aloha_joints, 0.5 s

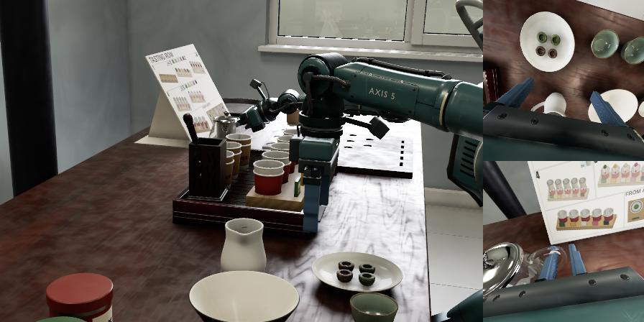R joints 83 45 -83 47 -98 23 2, 772 -440 64, 91 1 -42, 2 -100 1, 22. L joints -18 114 32 106 115 -95 27, 381 387 141, 0 0 -100, 0 100 0, 110. Torso joints 176. Base. Camera 265 1299 476, 24 -93 -27, -97 -26 2
[-0.312, 1.988, 0.558, 1.850, 2.012, -1.657, 0.479, 1.00, 1.442, 0.779, -1.440, 0.815, -1.708, 0.404, 0.038, 0.20, 0.176, 0.000, 0.000, 0.000]

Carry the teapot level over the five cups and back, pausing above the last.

[-0.312, 1.987, 0.558, 1.850, 2.012, -1.657, 0.479, 1.00, 1.443, 0.779, -1.440, 0.815, -1.707, 0.406, 0.037, 0.35, 0.176, 0.000, 0.000, 0.000]
